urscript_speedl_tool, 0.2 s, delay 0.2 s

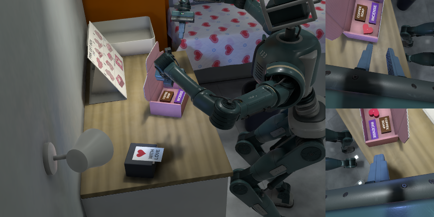R 37 853 1715, -15 82 -56, -97 -2 24, 0. L -6 855 1295, 16 80 58, 96 2 -29, 30. Base. Camera 1102, -4 60 80, 100 7 0

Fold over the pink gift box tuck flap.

speedl(in_tool([0.165, 0.164, 0.052, -0.36, -0.06, -0.23]), a=5) # right
rq_move(255) # right
speedl(in_tool([-0.004, -0.241, -0.028, 0.01, 0.10, -0.08]), a=5) # left
rq_move(185) # left
set_base([0.000, 0.000, 0.00])
